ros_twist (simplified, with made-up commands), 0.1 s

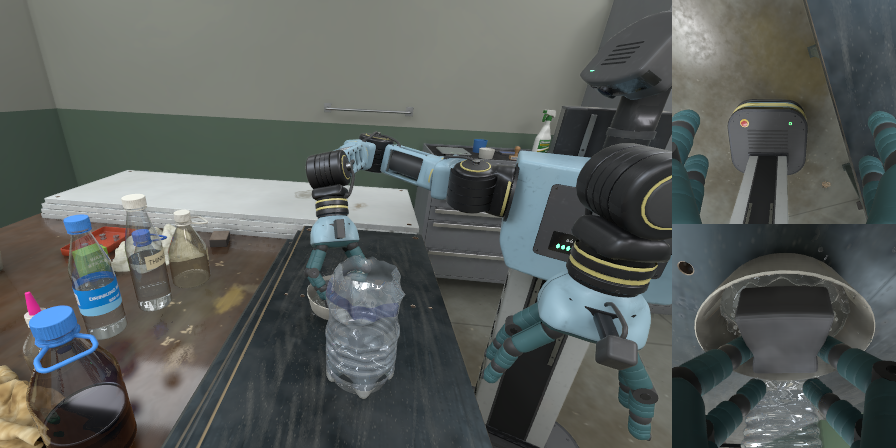R 375 -398 104, 38 33 -86, -66 76 0, 34, tips 19 -24 131, 19 26 132, -19 22 131, -19 -22 131. L 467 -86 151, 0 0 -100, 0 -100 0, 112, tips 19 66 131, 19 -66 131, -19 -66 131, -19 66 131. Camera 813 -192 440, -82 -41 -39, -46 89 4

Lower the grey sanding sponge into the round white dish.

right_twist: {linear: {x: 0.000, y: 0.000, z: 0.000}, angular: {x: 0.00, y: 0.00, z: 0.00}}
right_gripper: {position: 0.019}
right_thumb: {thumb_x: 0.000, thumb_y: 0.000, thumb_z: 0.000}
right_index: {index_x: 0.000, index_y: 0.000, index_z: 0.000}
right_middle: {middle_x: 0.000, middle_y: 0.000, middle_z: 0.000}
right_ring: {ring_x: 0.000, ring_y: 0.000, ring_z: 0.000}
left_twist: {linear: {x: 0.000, y: 0.000, z: 0.000}, angular: {x: 0.00, y: 0.00, z: 0.00}}
left_gripper: {position: 0.112}
left_thumb: {thumb_x: 0.000, thumb_y: 0.000, thumb_z: 0.000}
left_index: {index_x: 0.000, index_y: 0.000, index_z: 0.000}
left_middle: {middle_x: 0.000, middle_y: 0.000, middle_z: 0.000}
left_ring: {ring_x: 0.000, ring_y: 0.000, ring_z: 0.000}
